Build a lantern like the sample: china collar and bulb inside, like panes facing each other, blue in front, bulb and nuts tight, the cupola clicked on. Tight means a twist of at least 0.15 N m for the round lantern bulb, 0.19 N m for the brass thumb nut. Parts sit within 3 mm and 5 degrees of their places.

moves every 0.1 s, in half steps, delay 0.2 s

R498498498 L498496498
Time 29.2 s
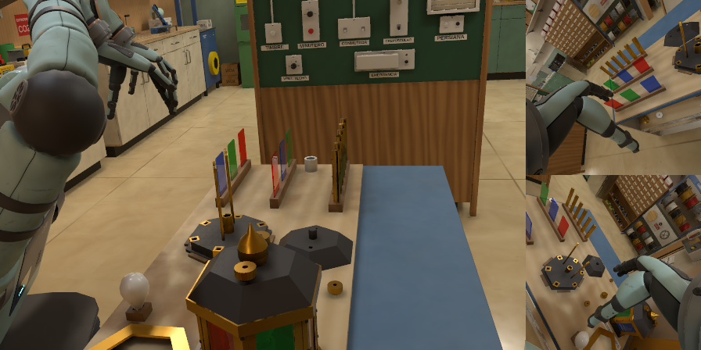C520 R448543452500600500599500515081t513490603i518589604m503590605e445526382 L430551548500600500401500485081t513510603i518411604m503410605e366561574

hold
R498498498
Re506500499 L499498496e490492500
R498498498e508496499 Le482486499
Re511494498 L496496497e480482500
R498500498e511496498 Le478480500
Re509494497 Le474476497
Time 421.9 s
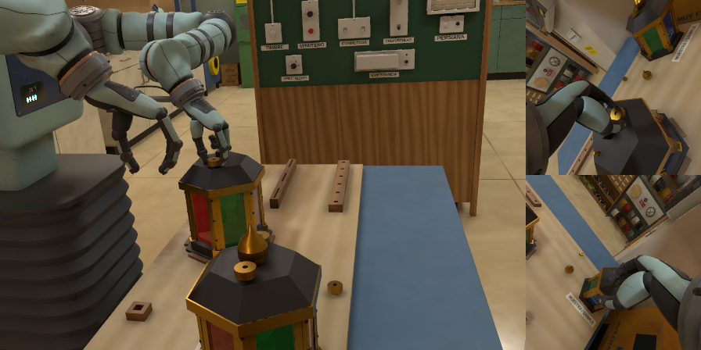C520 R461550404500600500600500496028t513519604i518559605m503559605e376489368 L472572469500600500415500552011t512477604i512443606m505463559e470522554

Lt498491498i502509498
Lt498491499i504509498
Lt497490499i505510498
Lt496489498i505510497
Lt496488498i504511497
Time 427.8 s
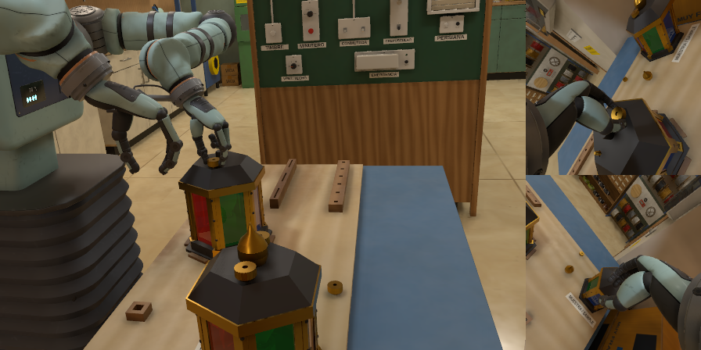C520 R461550404500600500600500496028t513519604i518559605m503559605e376489368 L472571469500600500415500552011t512477605i512444605m505463559e470521554

Lt497490498i503510498
Lt496490498i504510497
Lt496489498i505510497
Lt496488498i505511497
Lt496487499i503511498
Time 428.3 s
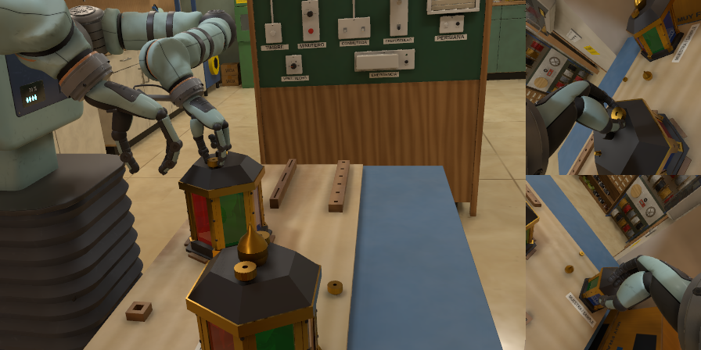C520 R461550404500600500600500496028t513519604i518559605m503559605e376489368 L472571469500600500415500552009t509476605i515445606m505463560e470521554

Li501511498
Lt499488498i500511498
Lt494497498i504502499
Lt492499498i505500499
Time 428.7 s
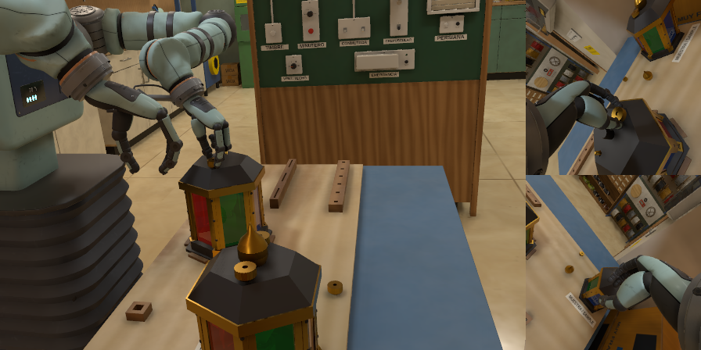C520 R461550404500600500600500496028t513519604i518559605m503559605e376489368 L472571469500600500414500552006t504474606i522447606m505463560e470521554

Lt494501499i503497500
Lt501505500i497494500
Lt509507500i490492500
Lt514507500i486493500
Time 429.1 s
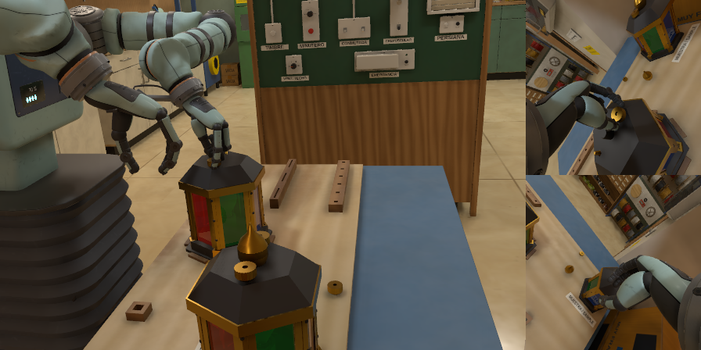C520 R461550404500600500600500496028t513519604i518559605m503559605e376489368 L472571469500600500415500552005t497473604i527448606m505463560e470521554

Lt512503500i489497500
Lt507498499i494503499
Lt503492499i499509499
Lt501489498i501511498
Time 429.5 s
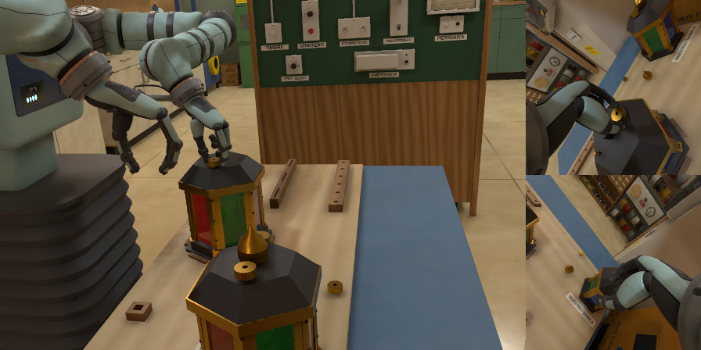C520 R461550404500600500600500496028t513519604i518559605m503559605e376489368 L472571469500600500415500552016t510480605i514440606m505463560e470521554

Lt499490498i501510498
Lt498491498
Lt498491498i503510498
Lt497490498i504510498
Lt496489498i505510498
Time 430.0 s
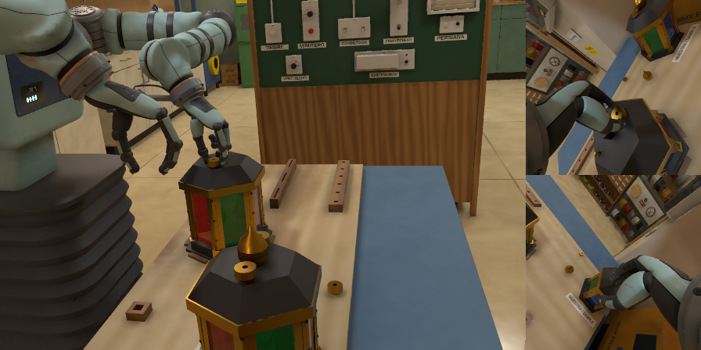C520 R461550404500600500600500496028t513519604i518559605m503559605e376489368 L472571469500600500415500552010t511477605i512444605m505463560e470521554

Lt496488499i505511498
Lt496488499i504511498
Lt497487499i502511498
Li500511497
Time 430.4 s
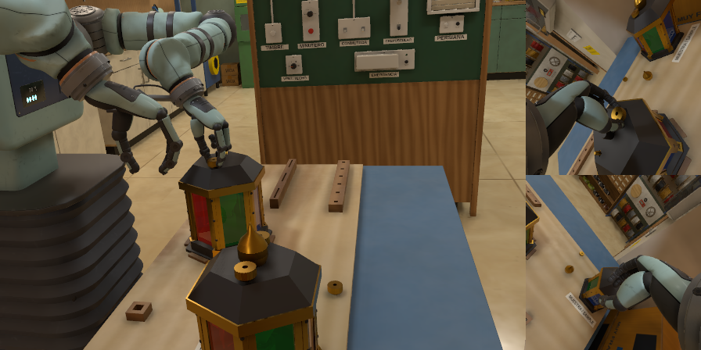C520 R461550404500600500600500496028t513519604i518559605m503559605e376489368 L472571469500600500415500552008t507475605i519446606m505463560e470521554

Lt500491499i500508498
Lt497495499i502504499
Lt493499498i504500499
Lt493500499i503498500
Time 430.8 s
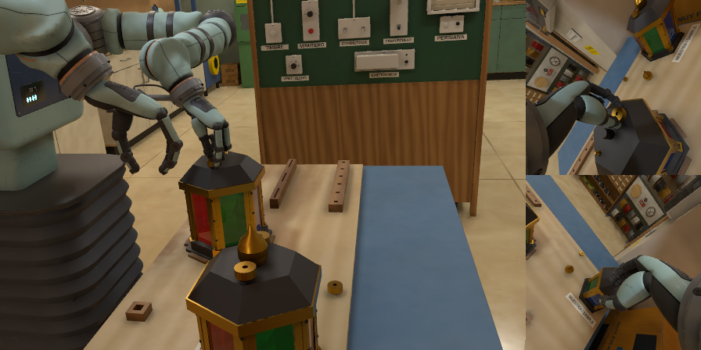C520 R461550404500600500600500496028t513519604i518559605m503559605e376489368 L472571469500600500414500552005t503473606i524448606m505463560e470521554

Lt499504499i499494500
Lt507507500i493492500
Lt512507500i488493500
Lt501500500i499500500
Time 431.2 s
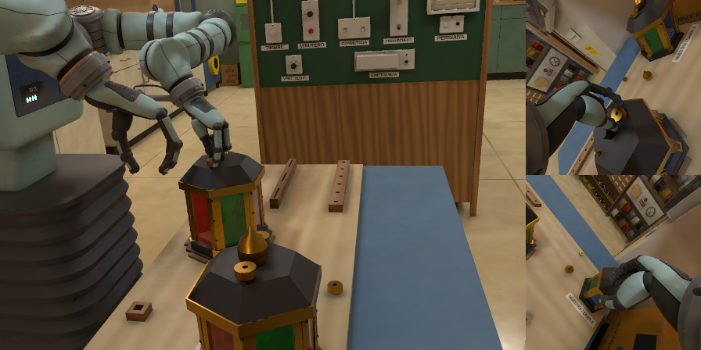C520 R461550404500600500600500496028t513519604i518559605m503559605e376489368 L472571469500600500415500552006t497474605i527447606m505463560e470521554

Lt501500500i500501500
Lt507503500i495499500m500500502
hold
hold
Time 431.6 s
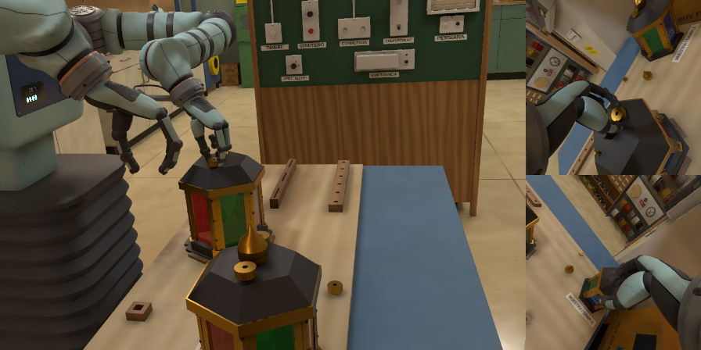C520 R461550404500600500600500496028t513519604i518559605m503559605e376489368 L472571469500600500415500552012t504477605i521443606m505463560e470521554

Li497499499
hold
Lt500504500i499495501m500499503
Lt500513501i501488502m499495521
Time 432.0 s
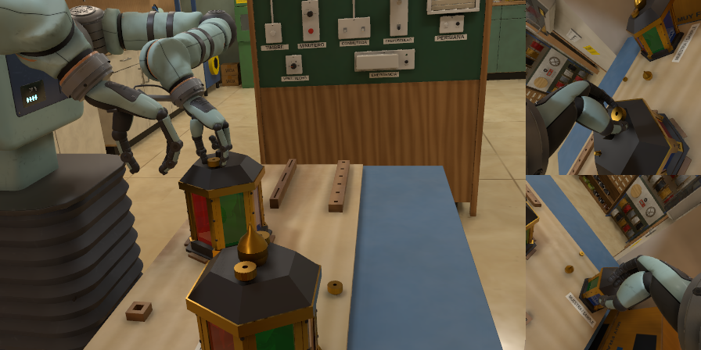C520 R461550404500600500600500496028t513519604i518559605m503559605e376489368 L472571469500600500415500552017t512481605i513440605m505463562e470521554

Lt500520500i505477500m498475537
Lt501521499i504478498m500458536
Lt501515498i505484497m500453521
Lt501510498m502466508
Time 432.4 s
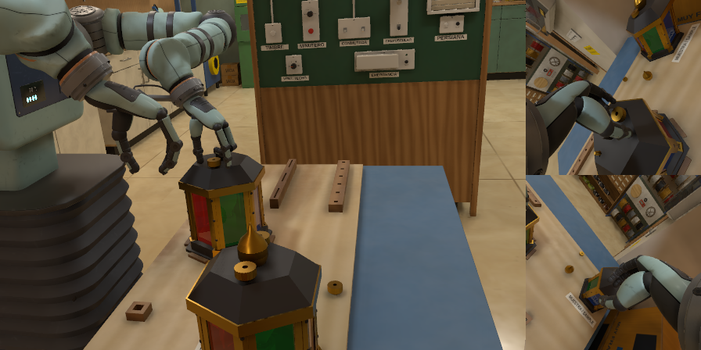C520 R461550404500600500600500496028t513519604i518559605m503559605e376489368 L472571469500600500415500552047t512496606i516422607m503451593e470521554

Lt500506498i503497499
Li501500500m501495499
hold
Lt500501500m500499500
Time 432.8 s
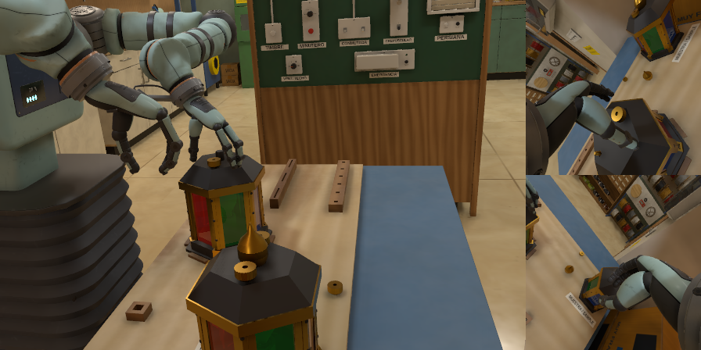C520 R461550404500600500600500496028t513519604i518559605m503559605e376489368 L472571469500600500415500552081t513509603i520411604m505412605e470521554

hold
L498498502500498500500t500490501i500507501m500505500
L498498502500492500500t500484501i500513501m500511500
L498496502500486500500t500485500i500514500m500513500
L498496502500484500500t500488500i500512500m500513500
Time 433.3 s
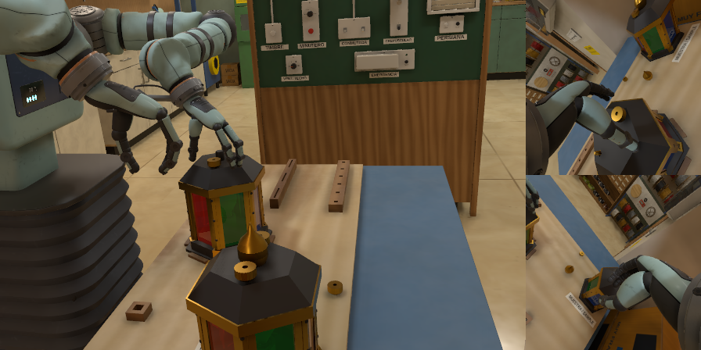C520 R461550404500600500600500496028t513519604i518559605m503559605e376489368 L472571469500600500414500552081t513508604i520414605m505411605e470521554

L498498502500482500500t500487500i500512500m500512500
L498498502500482498500t500494500i500506500m500512500
L498498502500482498500t500495500i500505500m500505500
L500498502500482500500t500497500i500504500m500505500
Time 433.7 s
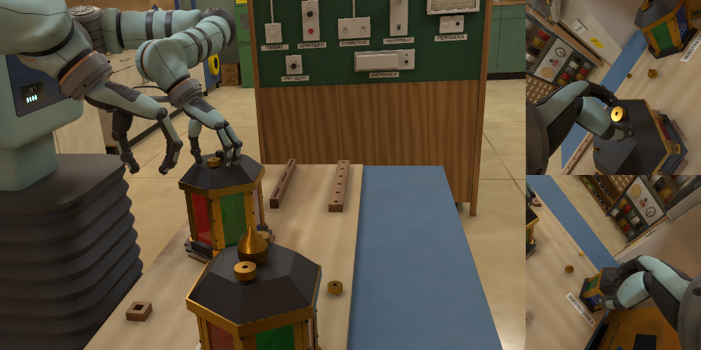C520 R461550404500600500600500496028t513519604i518559605m503559605e376489368 L472572469500600500409500541048t513490604i520431605m505428605e470520551

L500498502500482500500t500499500i500501500m500501500
L498496502500482500500t500501500i500501500
L498496502500482500500t500499500i500501500m500501500
L498498502500482500500t500495500i500503500m500503500
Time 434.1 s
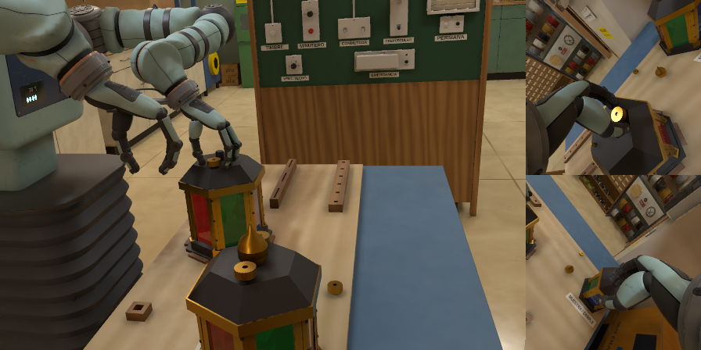C520 R461550404500600500600500496028t513519604i518559605m503559605e376489368 L473572469500600500404500528037t513485604i520436605m505435605e470518548

L498498502500482500500t500498500i500501500m500502500
L498496502500482500500t500496500i500502500m500502500
L498496502500482500500t500501500i500499500m500501500
L498498502500482500500m501500500
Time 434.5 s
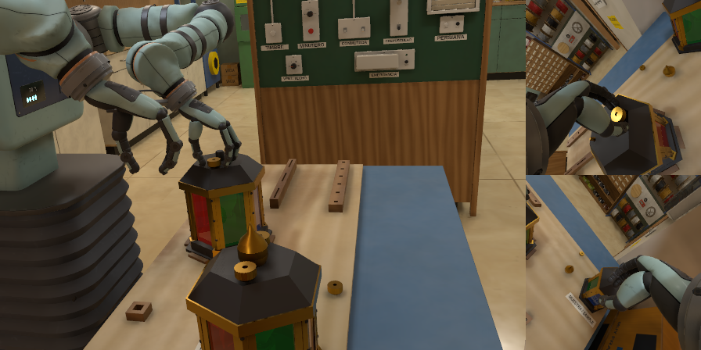C520 R461550404500600500600500496028t513519604i518559605m503559605e376489368 L473572469500600500401500515033t513483604i520438605m505437605e470515544

L498498502500482500500m500499500
L498496502500482498500
L499496504500482498500
L498498502500484500500
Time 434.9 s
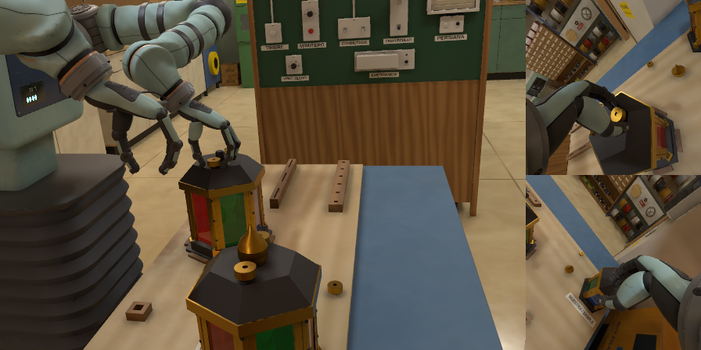C520 R461550404500600500600500496028t513519604i518559605m503559605e376489368 L473572469500600500400500501034t513484604i520437605m506437605e469512540

L498498502500488500500
L498498502500494500500
L498496502
hold
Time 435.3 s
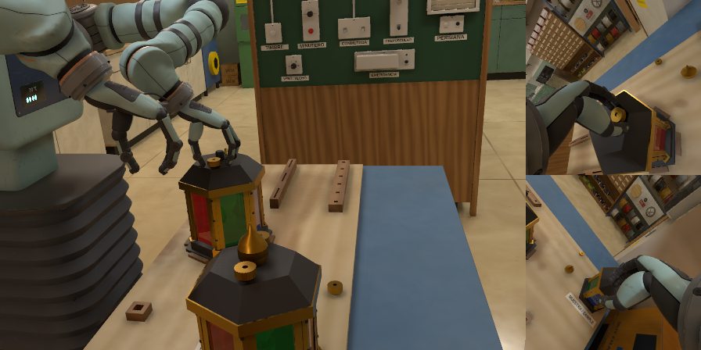C520 R461550404500600500600500496028t513519604i518559605m503559605e376489368 L473572469500600500401500489034t513484604i520437605m505437605e469510537

hold
Lt500496500i500504500m500504500
Lt500495500i500505500m500505500
Li500505500
Lt500496500i500505500m500505500
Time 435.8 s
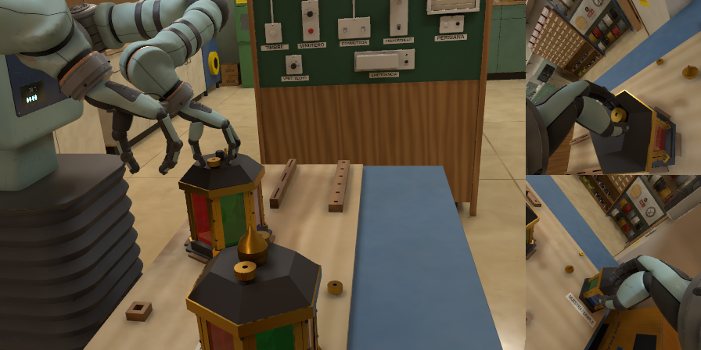C520 R461550404500600500600500496028t513519604i518559605m503559605e376489368 L473572469500600500401500488033t513483604i520438605m505438605e468510536

Lt500501500i500505500m500505500
Li500505500m500505500
Li500505500m500505500
Li500505500m500505500
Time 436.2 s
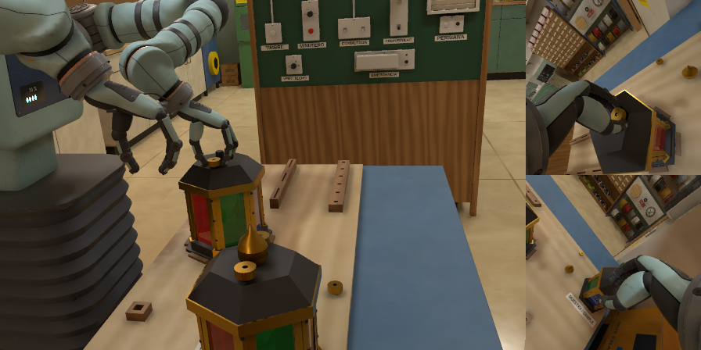C520 R461550404500600500600500496028t513519604i518559605m503559605e376489368 L473572469500600500401500488023t513480605i520445605m505444605e468510536

Li500501500m500505500
Lt500491498i500504498m500503498
Lt501480495i499509497m500507496
Lt503471489i498514494m499512493
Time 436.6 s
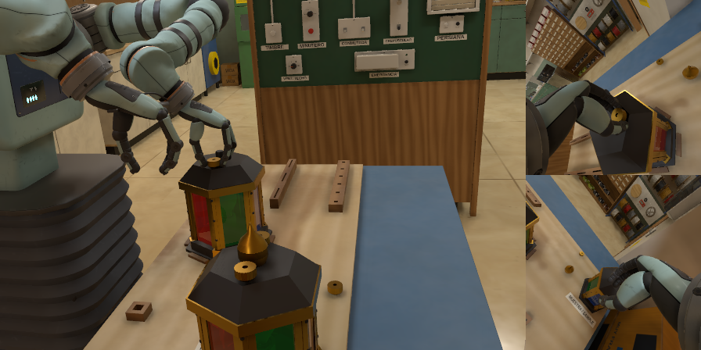C520 R461550404500600500600500496028t513519604i518559605m503559605e376489368 L473572469500600500401500488020t513482605i520448606m505449606e468510536

hold
Lt504472489i497515494m499514493
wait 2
Lm500513494
L498496502500502500500e500512502
L498496502500508500500
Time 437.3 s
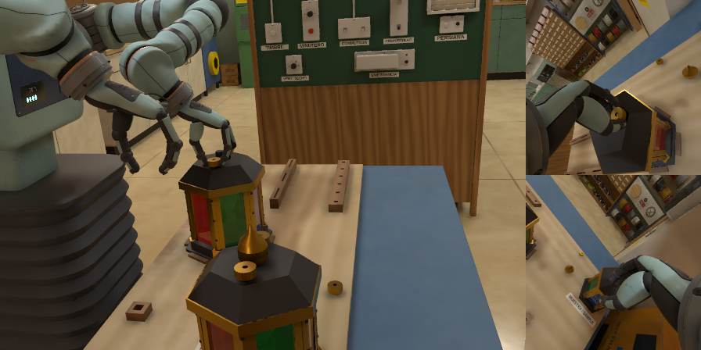C520 R461550404500600500600500496028t513519604i518559605m503559605e376489368 L473572469500600500401500488016t512478604i521449605m504450604e468510536

L498498502500516500500
L498496502500522500500
L498496502500524500500i496516494
L498498502500524500500
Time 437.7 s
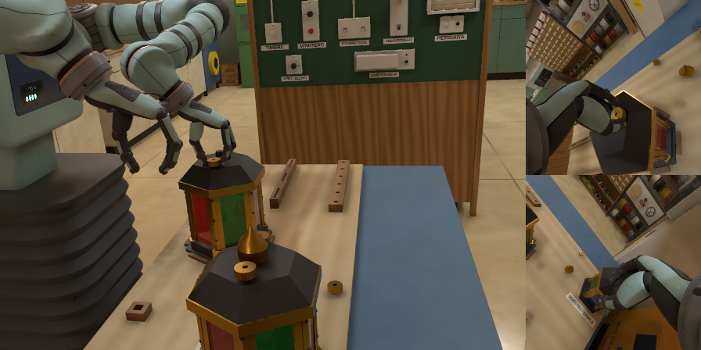C520 R461550404500600500600500496028t513519604i518559605m503559605e376488368 L473572469500600500400500495015t513478604i521449605m503450605e469512538

L498498502498524500500
L498498502500524500500
L498498502500524500500
L498498500500524500500t499472489i498518493m501510495
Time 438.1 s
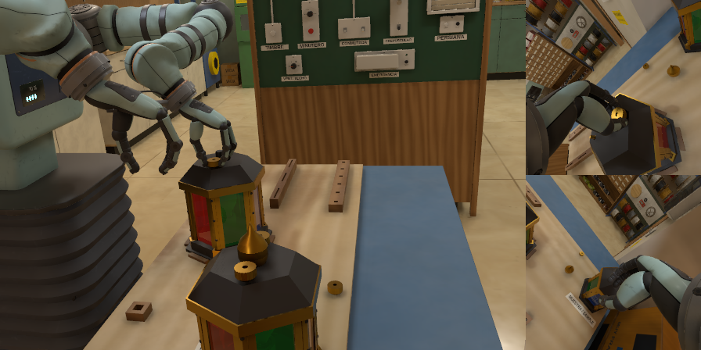C520 R461550404500600500600500496028t513519604i518559605m503559605e376488368 L473572469500600500401500513015t515478604i519448606m503451604e470516544

L496498501500524500500
L496498501500524500500t496473489
L498498500500524500500
L498498500500526500500
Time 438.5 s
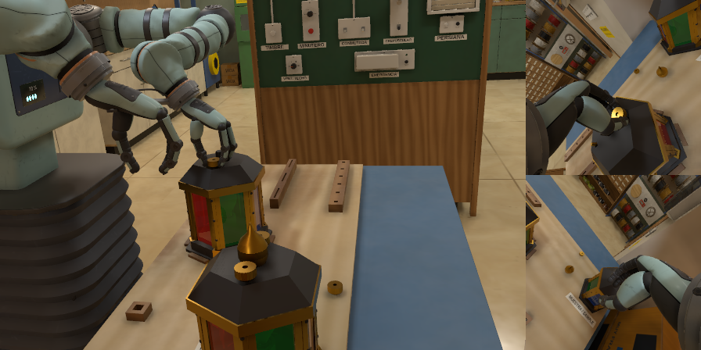C520 R461550404500600500600500496028t513519604i518559605m503559605e376488368 L473572469500600500405500531015t518477604i518448606m503452604e470519548

L496498501498526500500t494473489
L496498501498524502500
L498498500500524502500
L496498501500526500500t492473489i499519492
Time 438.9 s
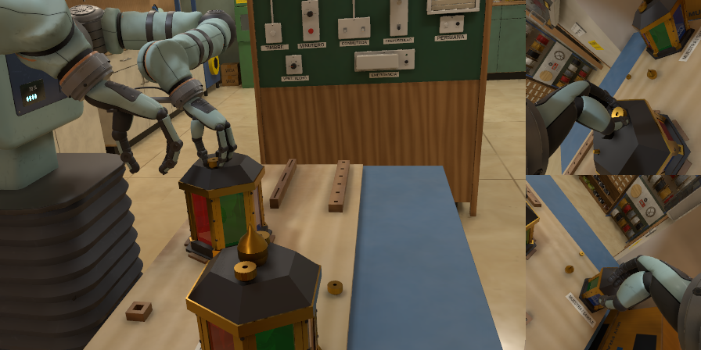C520 R461550404500600500600500496028t513519604i518559605m503559605e376488368 L473572469501600500412501548015t518477604i518448606m503452604e470522553

L496498501500526500500
L498498502500524500500
L498496502500524500500
L496496501500526500500t491473489i498517493
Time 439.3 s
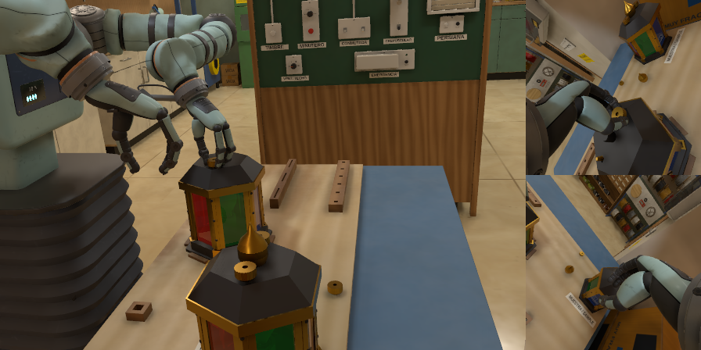C520 R461550404500600500600500496028t513519604i518559605m503559605e376488368 L473572469500600500422500563014t517477604i519448606m503452604e470524557

L496498503500526500500
L498498502500524500500
L498496500500524500500t490474489m501510495
L498496500500526500500
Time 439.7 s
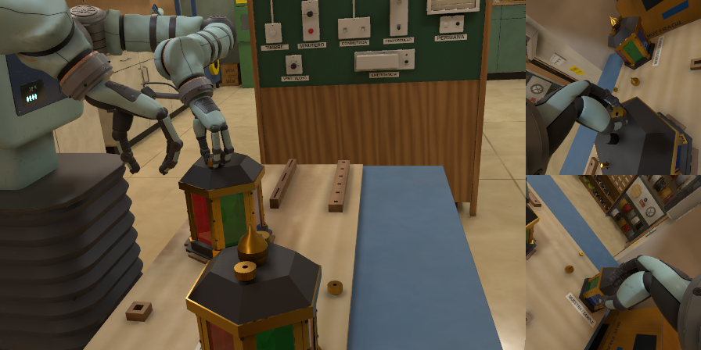C520 R461550404500600500600500496028t513519604i518559605m503559605e376488368 L473572469500600500435500576013t517476604i522449605m503452604e470525561

L498496500498526500500
L498496502498526500500
L496498501500524500500
L496496501500520500500t489474488
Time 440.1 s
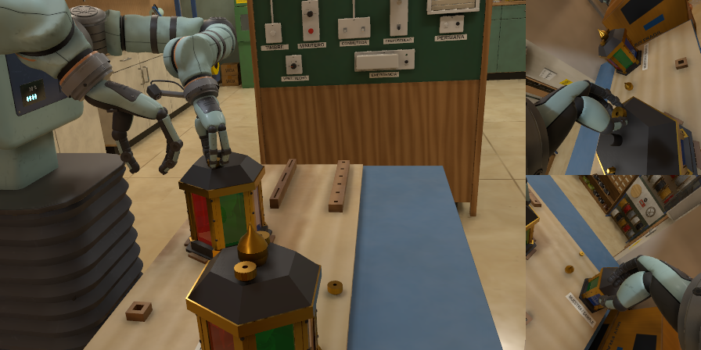C520 R461550404500600500600500496028t513519604i518559605m503559605e376488368 L473572469500600500450500586013t516477604i522450605m504452604e469526563

L496496501500516500500
L496496501500510500500
hold
hold
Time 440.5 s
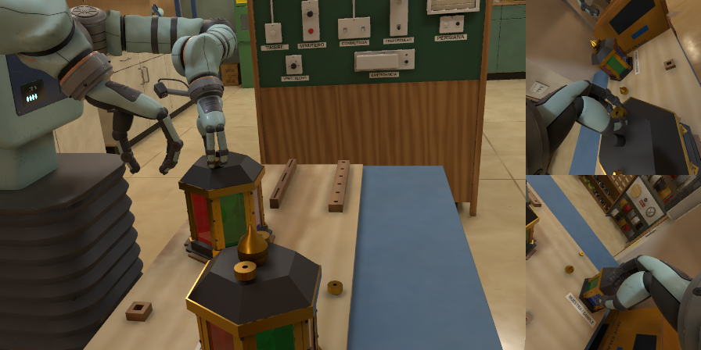C520 R461550404500600500600500496028t513519604i518559605m503559605e376488368 L473572469500600500463500593014t516477604i523450605m504452604e469526565

Rt500499500
Rt500495501i500506502m500495497
Rt500486502i498516502m501483486
Rt500477500i496521500m501480472
Rt500476498i496522497m502484466
